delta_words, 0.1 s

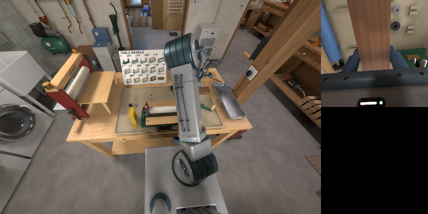R 237 585 573, -1 100 0, 8 0 -100, 59. Base. Camera 741, 0 81 59, 100 0 0

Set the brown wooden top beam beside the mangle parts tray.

R right 12 down 50 away 10 cw 1 close 10 B500500500
